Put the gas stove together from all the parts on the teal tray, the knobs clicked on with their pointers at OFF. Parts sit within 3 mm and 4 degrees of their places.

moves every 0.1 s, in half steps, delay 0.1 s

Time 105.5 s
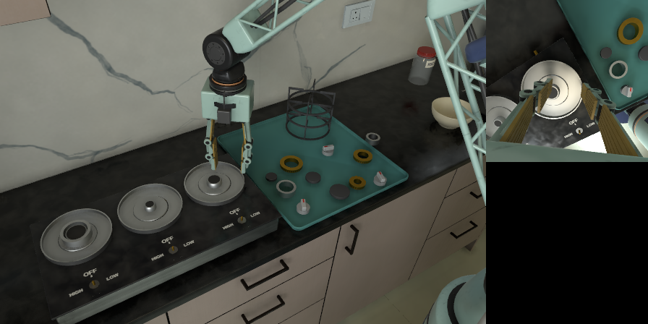C540 R489684471498600500598502481070e569529416

R592504555501520496500
R592504555501520496500
R593506554501520496500
R593504554503518497500
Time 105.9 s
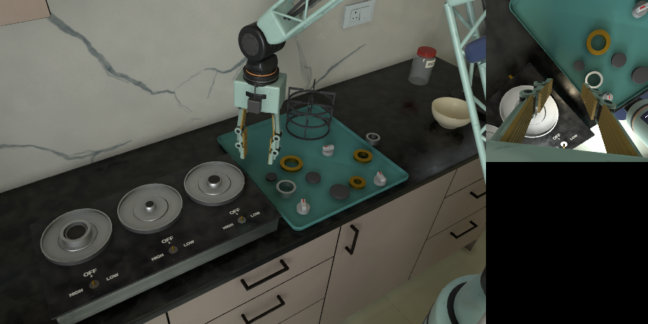C540 R507685481498600499595501468070e577527420

R593504554503518497500
R593504554501520496500
R590504554501520496500
R590504554501520496500
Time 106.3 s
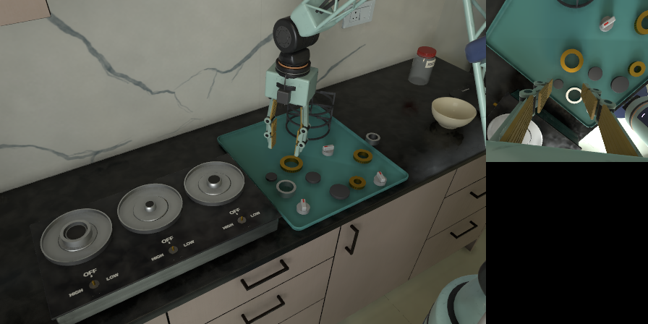C540 R527686492498600499589501454070e587525424

R593504554503520497500
R592506555504518495500
R592506555502518494500
R592506555501520496500
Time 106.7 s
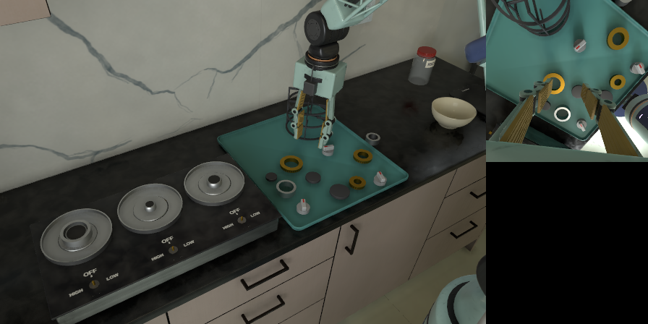C540 R550687505498600499580501441070e598524430

R593504556503520497500
R592504555503520497500
R592506555501520496500
R593506556501520496500
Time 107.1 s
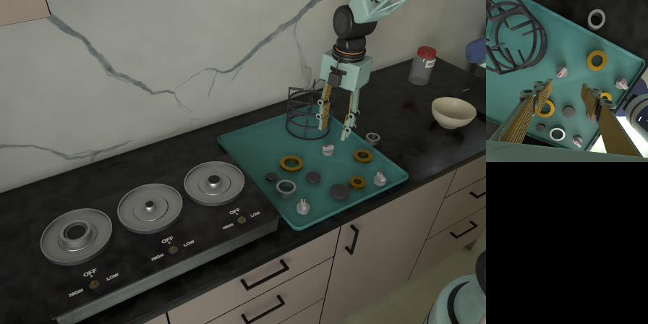C540 R568688515498600499572501430070e605525435

R595506555502522494500
R590508554504524495500
R584514552503524497500
R580520548503524497500
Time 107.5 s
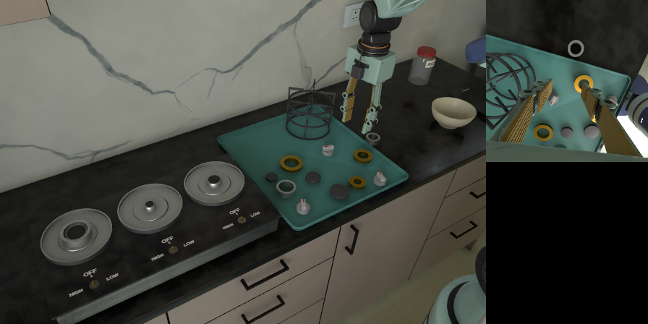C540 R590689528498600499557500418070e615527444

R572536544501516496500
R563548539
R541552529
R518542512
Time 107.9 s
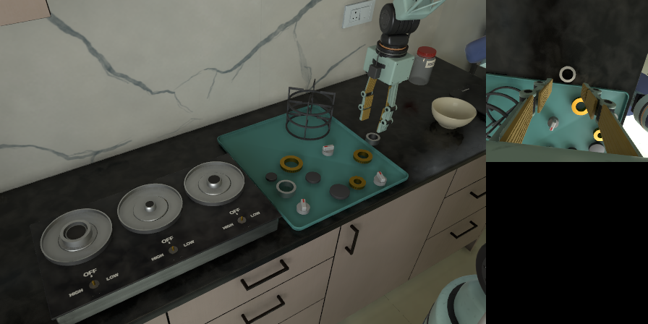C540 R604696536498600499549499413070e620531452

R503524505
hold
hold
hold
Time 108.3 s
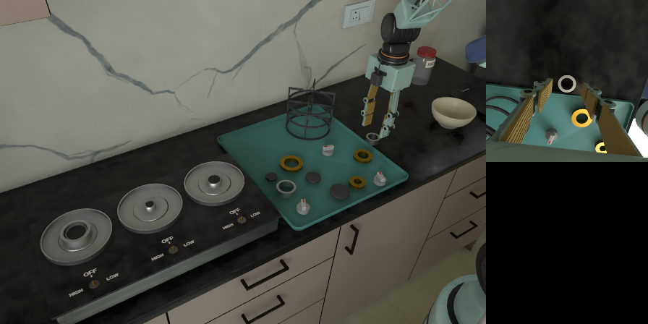C540 R607702538499600499549500413070e620534456

R500516500
R501532498
R500542500
R500538500
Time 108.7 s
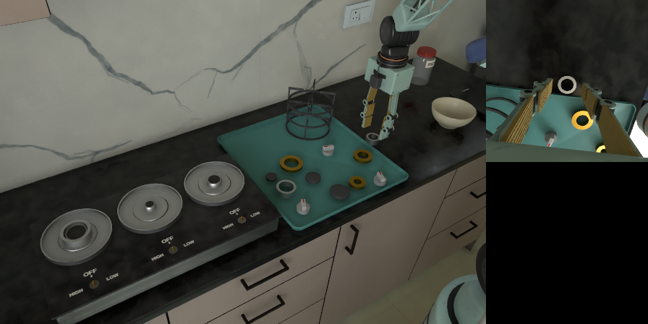C540 R607705538500600500550500413070e619535458

R500530500
R500518500
R500508500
hold
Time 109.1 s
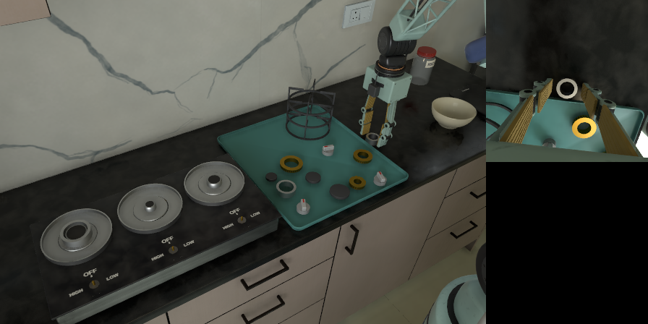C540 R607712538500600500550500413070e619538462

hold
R500500500500500500471
hold
hold
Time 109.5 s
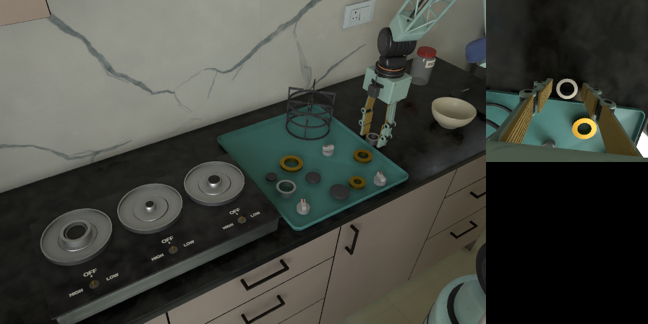C540 R607712537500600500550500413069e619538462

hold
hold
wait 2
R500500500500500500492
hold
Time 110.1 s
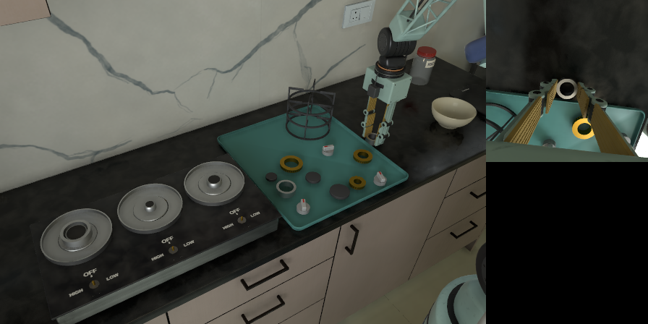C540 R607712538500600500550500413046e619538462

hold
hold
hold
R500482500
R494460498
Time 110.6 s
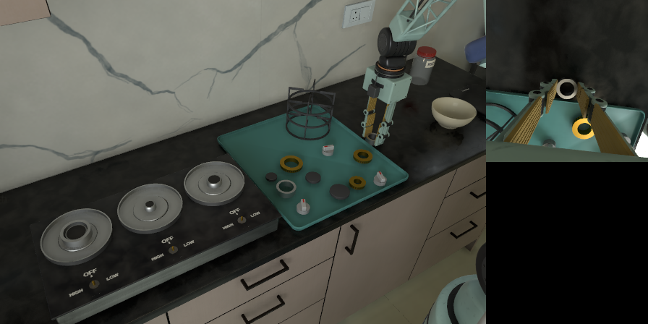C540 R607712537500600500550500413046e619538462

R476438485
R452434473
R428442459
R415458453
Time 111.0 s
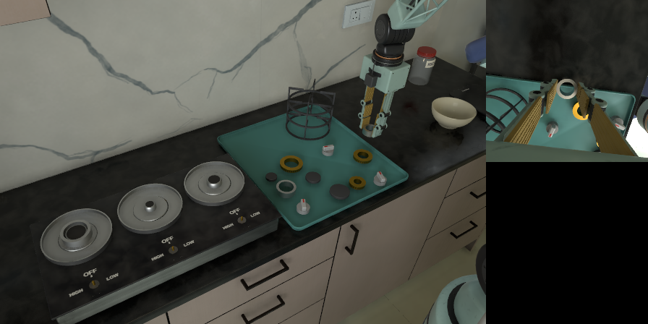C540 R599699533500600501549500413046e617532453

R406474448
R405482445
R404488444
R402488445
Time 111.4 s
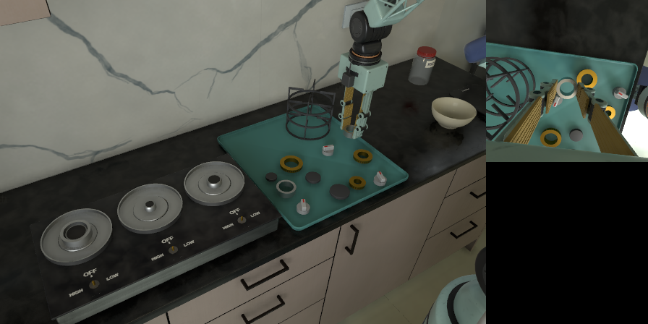C540 R579693522502600501549500413046e608528442

R402492445
R402492445
R404490444
R404490444
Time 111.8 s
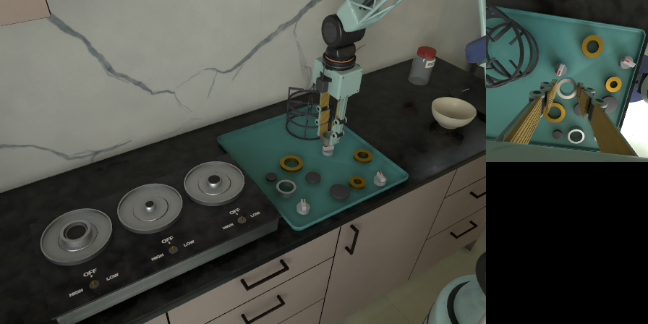C540 R558691510502600501549500413046e599526435

R402490445
R402490445
R402490445
R402490445
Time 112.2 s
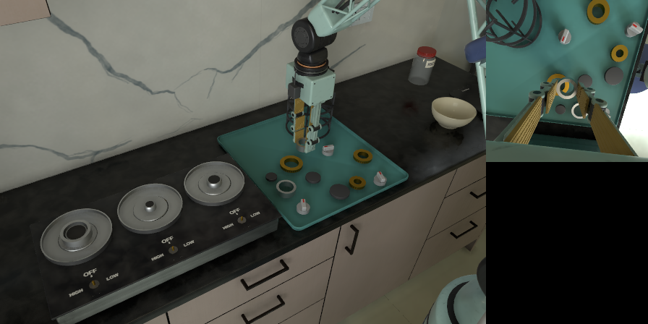C540 R538689498502600501549500413046e590525428

R402490445
R402490445
R402490445
R401492444
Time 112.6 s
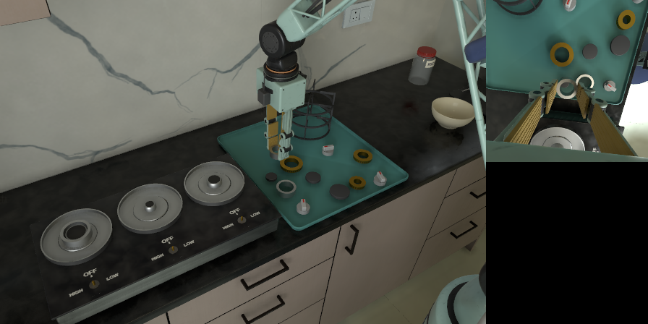C540 R517686487502600501549500413046e581526422

R401490444
R402492445
R402490445
R402492445
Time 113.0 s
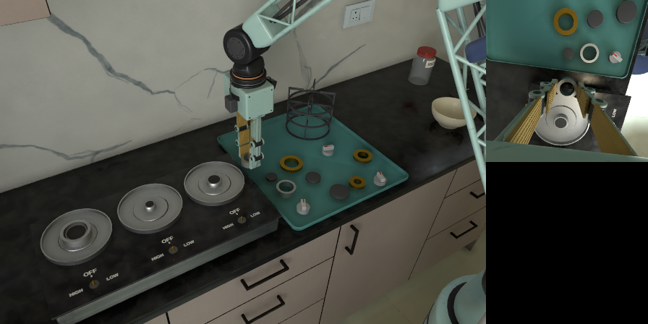C540 R493683473502600501549500413046e568529416

R402490445
R401492447
R402492445
R401492444
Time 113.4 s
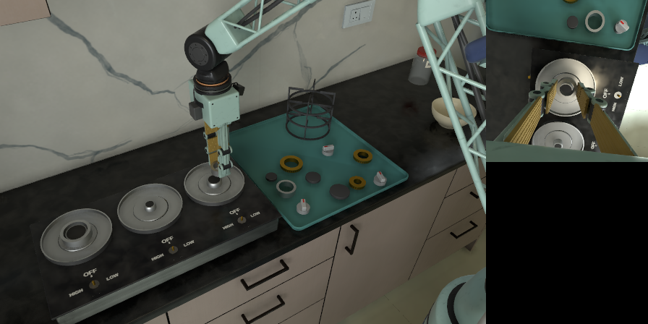C540 R475681463501600500549500413046e560532413

R402492445
R402490445
R401492447500500503500
R402496445
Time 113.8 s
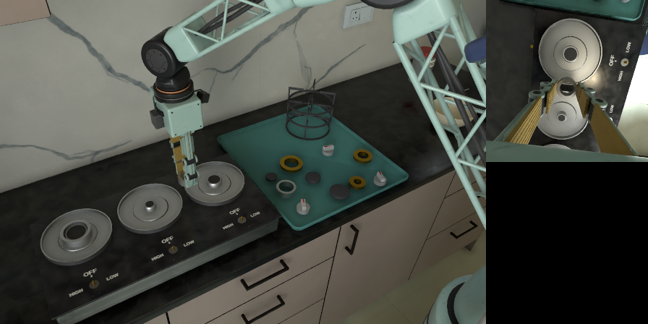C540 R454679451501600500549500413046e549537408

R406506448
R415516453
R440528469
R467534483
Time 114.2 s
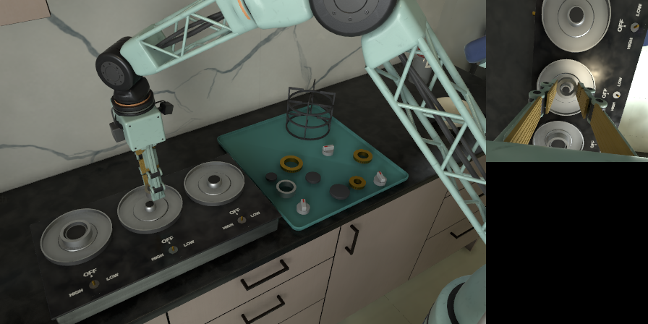C540 R433681440502600501549500413046e533547403

R488522495
R498508499
hold
R500500500
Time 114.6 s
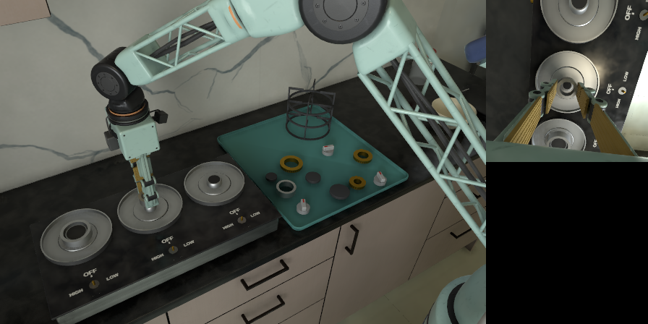C540 R432684439500600500550500413046e532548403

hold
hold
R500508500
R500516500
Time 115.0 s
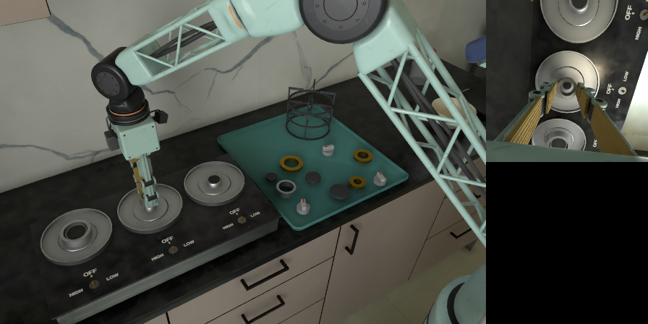C540 R432684439500600500550500413046e532548403

R500520500
R500516500
R500516500
R501516498
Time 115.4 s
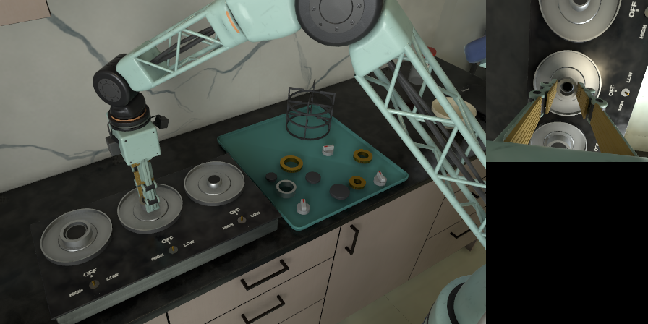C540 R432689439500600500550500413046e531549404

R501516498
R500512500
R499508502
hold
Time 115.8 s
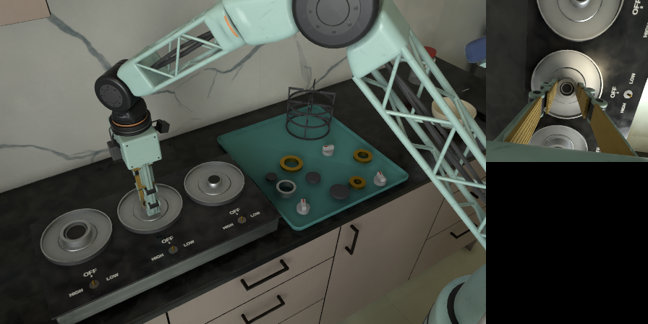C540 R432691439500600500550500413046e530550404

hold
R500500500
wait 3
R500500500500500500517
R500502500
hold
hold
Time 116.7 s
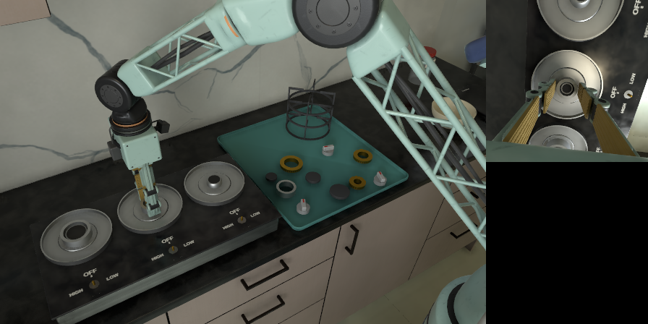C540 R432691439500600500550500413060e530550404

hold
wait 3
R500482500
R504464501
R525450510
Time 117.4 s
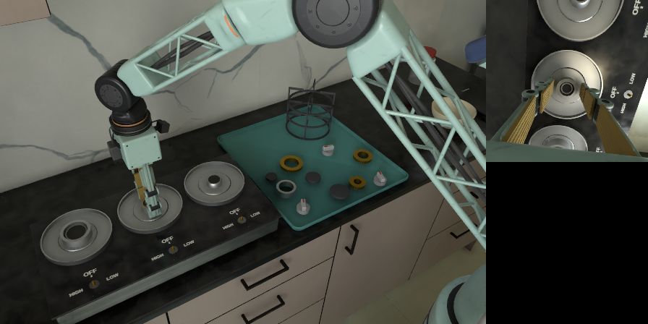C540 R432690439500600500550500413063e530550404

R550452521500496500519
R572464529500484500500
R583482532498472499500
R591498534498468499500
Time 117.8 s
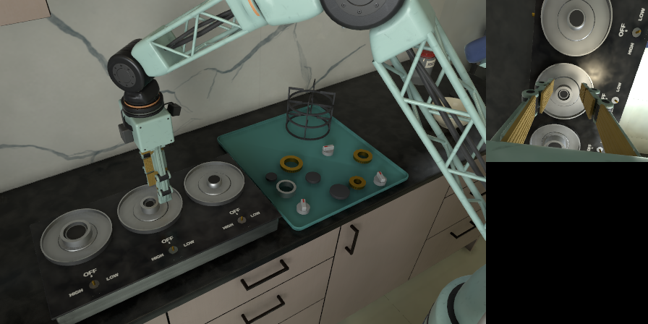C540 R444680443499600501557501418072e544540405

R597502536500470497500
R599502537500472497500
R597504539500474497500
R599506540501474496500
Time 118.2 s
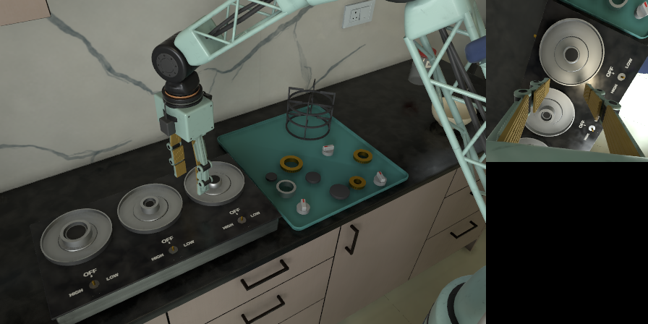C540 R462680450498600500572501431082e554534406

R599504537501474496500
R599506537501474496500
R599506537501474496500
R597506539501474496500
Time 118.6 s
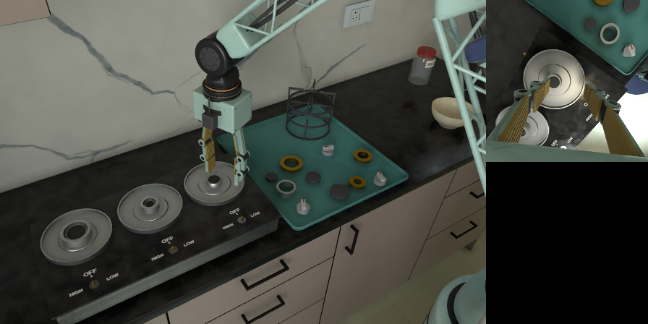C540 R484681459498600500584501446082e567528409

R597506539501474496500
R596508538501472496500
R594516536501470496500
R586526534501470496500
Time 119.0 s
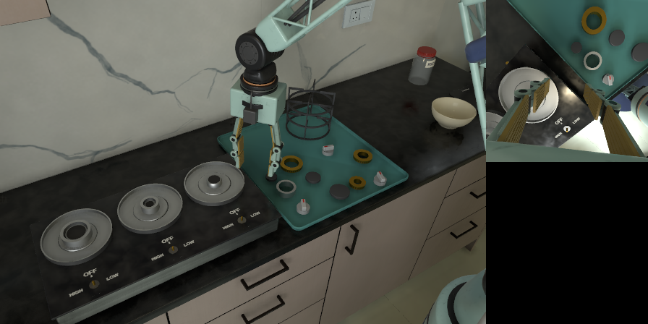C540 R507683468498600500595501468082e581523412

R575536531503474497500
R562554525503486497500
R550568518501496496500
R529564511
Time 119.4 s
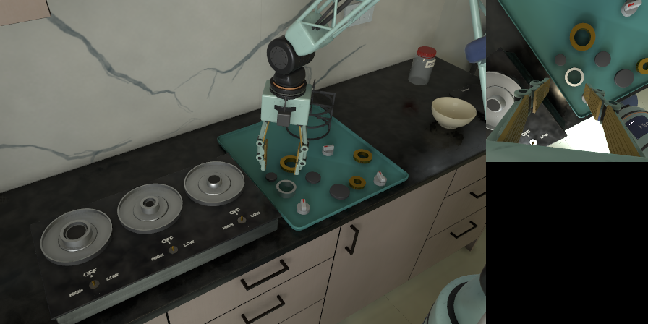C540 R522691473498600500598502482082e584523416

R512546505
R503522500
R499508502
hold
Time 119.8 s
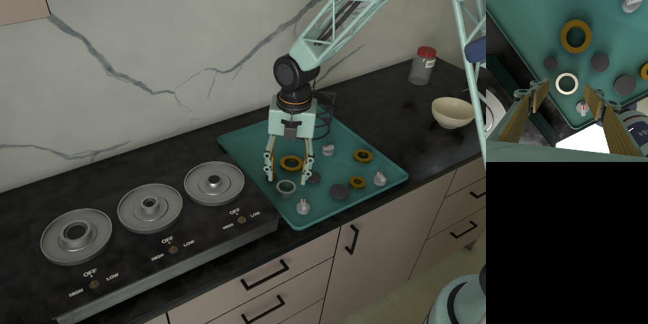C540 R526701475500600499598500482082e580526421

hold
R500516500
R500532500
R500540500
